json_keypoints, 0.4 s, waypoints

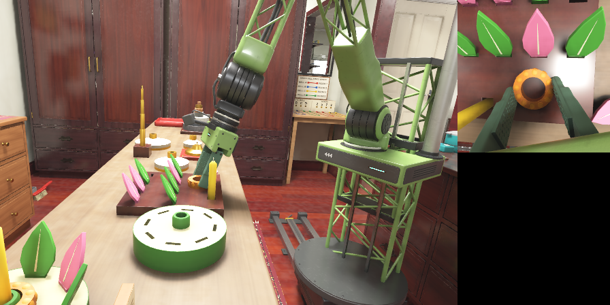R 848 69 830, 34 -9 -94, -26 -97 0, 51. Base. Camera 1169 643 1077, -55 -79 -25, -83 56 7
{"arm": {"points": [807.6, 80.2, 942.1, 857.5, 103.6, 829.7, 839.3, 34.7, 829.9]}, "base": [0.0, 0.0, 0.000]}

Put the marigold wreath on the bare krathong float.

{"arm": {"points": [815.1, 91.6, 1013.3, 865.5, 117.1, 901.6, 854.9, 47.0, 903.4]}}
